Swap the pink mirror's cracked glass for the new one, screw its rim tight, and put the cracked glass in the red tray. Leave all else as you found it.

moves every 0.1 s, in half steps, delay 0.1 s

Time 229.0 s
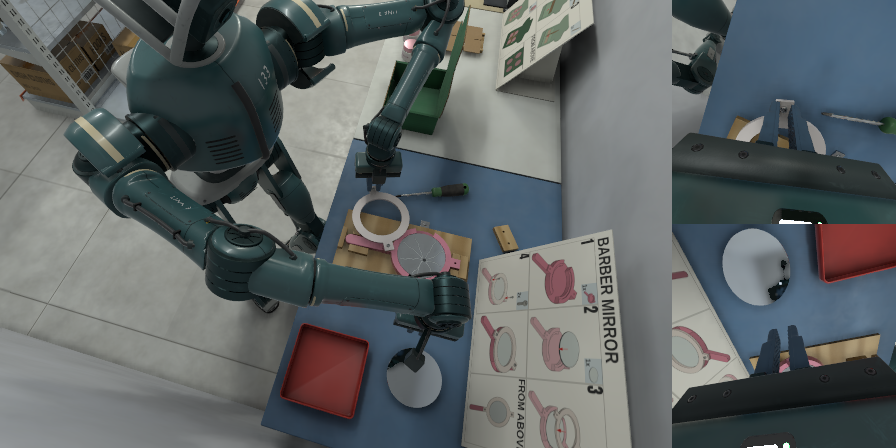C562 R537684287500600500404500527012e464614297 L523705384500600500600500503013e554622447

R508512530503500499500 L545478462494512500500
R516526557507500498500 L566486441489518501500e503484484
R523538582509500499500 L579494428487520502500
R528546599509500499500 L587498422487522502500
R529548601509500499500 L586500424487522502500
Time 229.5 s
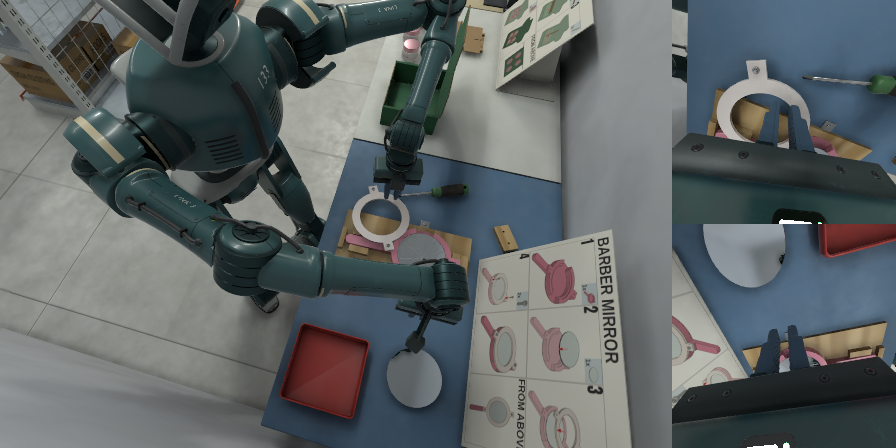C562 R541690301501600505404500527012e468618302 L538701371498600492600501490013e555620443

R524548585507498498500 L581500429487522500500
R517546566507498498500 L569502440487518500500
R511540539505500497500 L547508456492512500500
R505532518 L527512475496508501500
R501516503 L511508491498504499500
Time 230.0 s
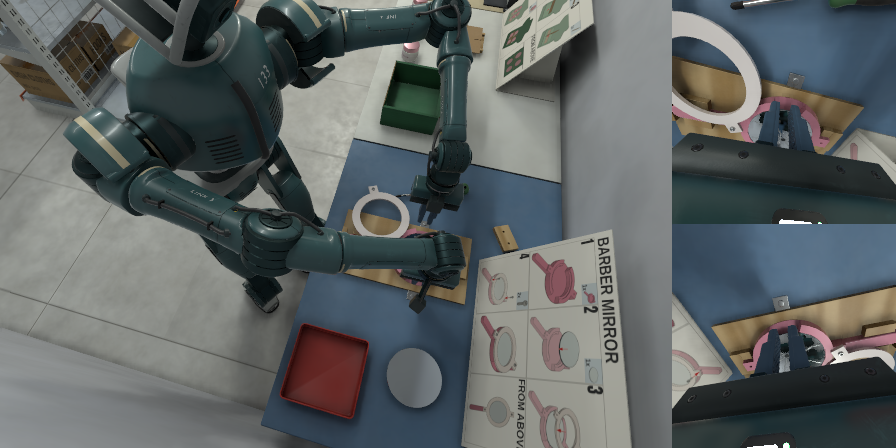C562 R545701318502599510403500526012e472625309 L554702356495599484597501475013e556622436

R500506500
hold
hold
R501508503 L501508498
R501518504 L501518498
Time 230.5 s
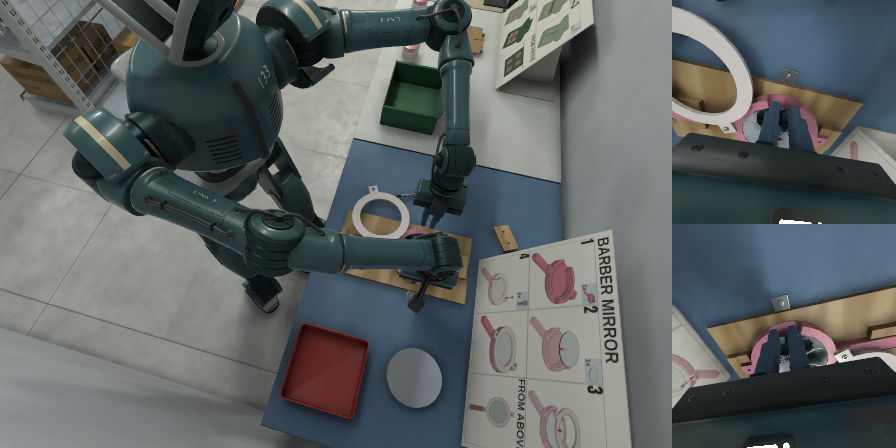C562 R546703318503599510403500526012e472626309 L556703355495599483596500474013e556623435

R503530505 L501530498e501506490
R503534503 L501534498
R500528506e499528504 L499526496
R501516509e499518504 L498516493
R501506509e503510505 L497506489
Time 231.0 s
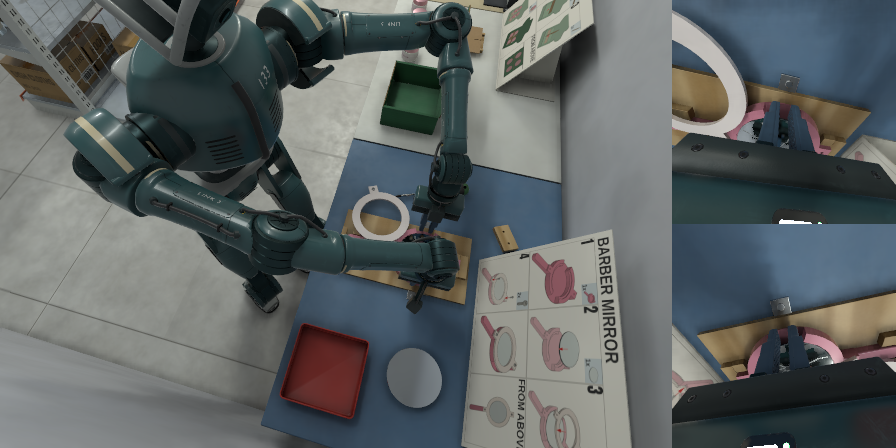C562 R546710319503599510403500526012e473633311 L556710354495599483596500474013e556625432

R503502511e504502508 L497502489
R503500511e503504505 L497500489
R504500514 L495500488
R503500516 L496498486
R505500518 L496498486
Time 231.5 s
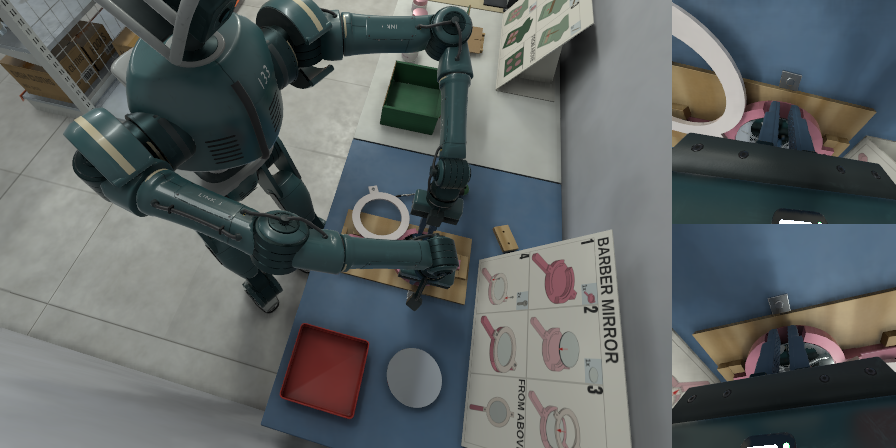C562 R547710320503600509404500527012e473634312 L556711353496599485597500474013e556625430

hold
hold
hold
R502494520 L494494486
R502486520 L495486484
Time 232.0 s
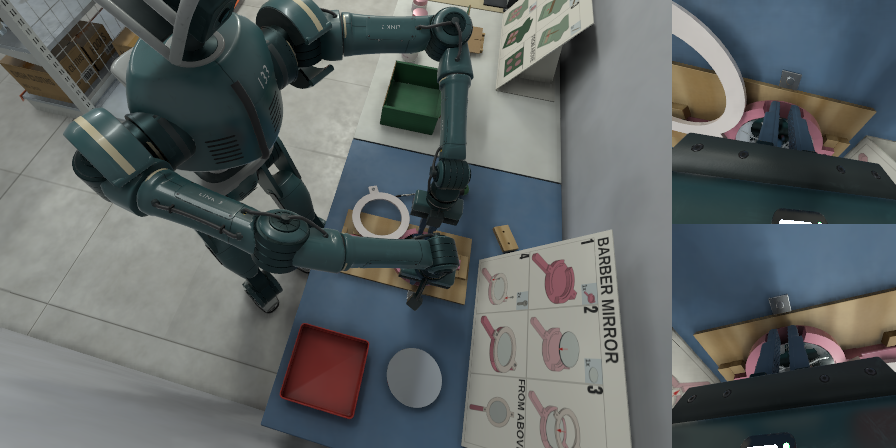C562 R547710320502600508404500527012e474634313 L556710353496599485597500474013e556625430

R502470520 L493468483
R499460516504496499500 L489452480494498500500
R489460501504492499500 L475454467494494500500
R478472485506488500500 L457466451496490501500
R464486466506482500500 L437480432496484501500
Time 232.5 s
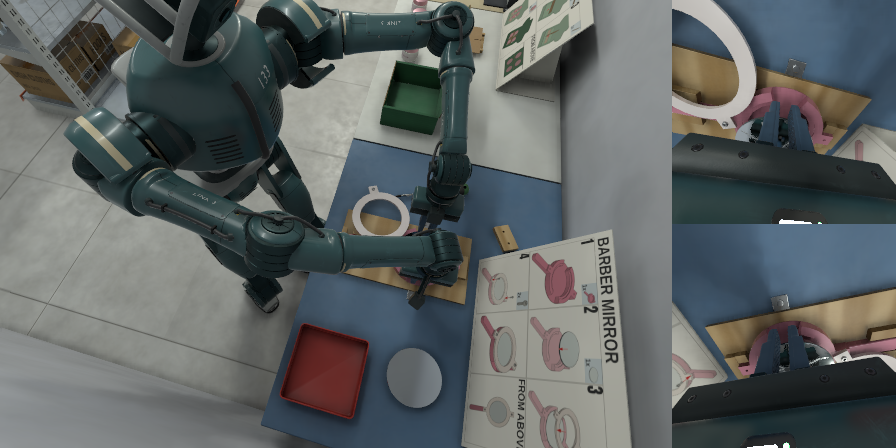C562 R544702316502600507403500523012e471627306 L551703349497599485598500479013e556622428

R455496455506476500500 L426490422494478500500e495492427
R450500447506474500500 L417494416494476500500e491494415
R449502449506474500500 L420494414494476500500e484494409
R451502449506474500500 L424494416494478500500
R454502454506476500500 L427494419494478500500
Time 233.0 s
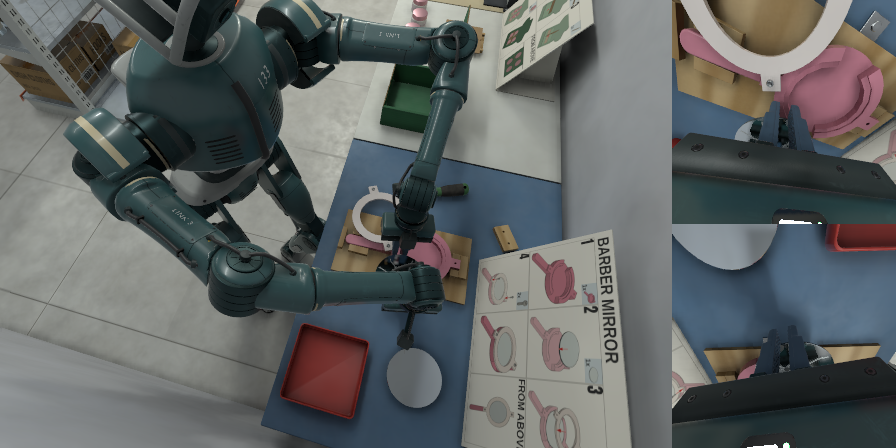C562 R533701300501600508400500504012e462623294 L534703334500599485600499497013e554620412

R452500452506476502500 L424494416494476500500
R448502450506474502500 L422494413494476500500
R447502448506472502500 L423494411494476500500
R445502449506474500500 L423494409494476500500
R446502450504474501500 L425494410494474500500e439504412
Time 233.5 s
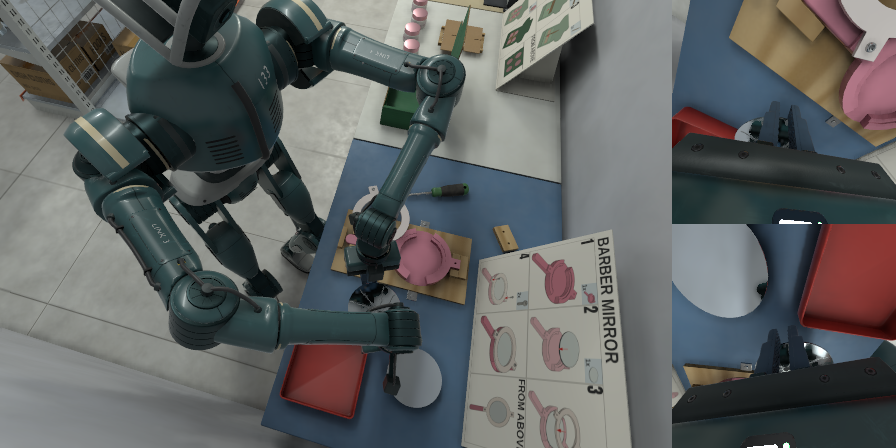C562 R519701281498600508402500481012e449622280 L512703314503599486598500520013e543623385

R445504449504474501500 L423494409492474500500
R445504449506474502500 L426494408492474498500
R444504451506474502500e457494476 L428494409492476498500
R447504456506474502500 L435494413494476498500
R449502461505476504500 L441494419494478498500
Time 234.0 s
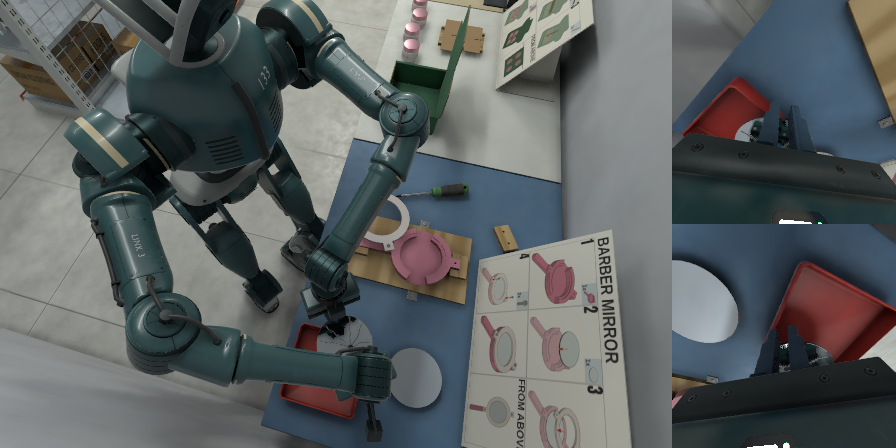C562 R506701264497600507408500460012e438621274 L492703295506599487592499540013e524626365

R456504472505482504500 L456496432492482498500
R467506484505488504500 L472496447492486498500
R482506498505492504500 L492496466
hold
hold
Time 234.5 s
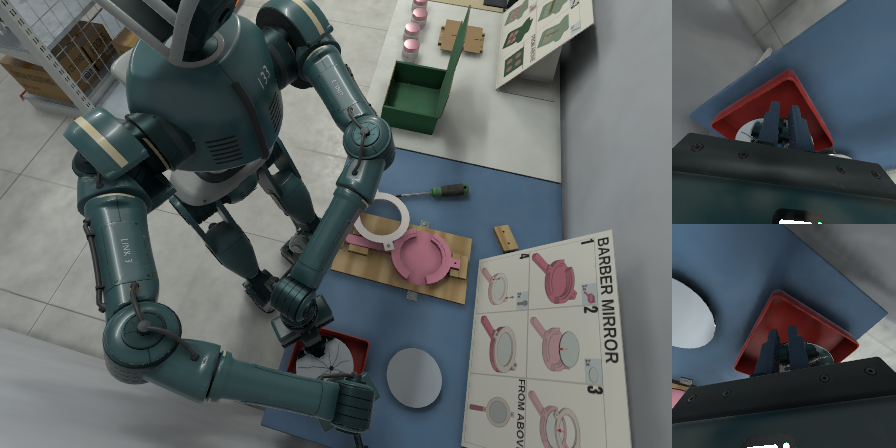C562 R500701257496600507413500451012e434622272 L483703286507599487587500549013e512628358

L514494488
R493506515 L514496488
R495512511 L515504484
R495522509506502502500 L517514480
R495538509 L517528480495500496500
R496548511 L516538482
